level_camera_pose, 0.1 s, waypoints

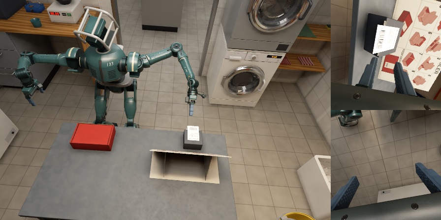R -815 1025 938, 0 100 0, -7 0 -100, 110. L 218 1045 850, -6 59 -81, -4 -81 -58, 32. Base. Camera 1194, 3 76 64, 100 -4 0
R296756485500600500493500400110 L555761463494559419496419442032 B500500500

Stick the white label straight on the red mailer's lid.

R296756484 L558769461494536407497407465032 B501501500
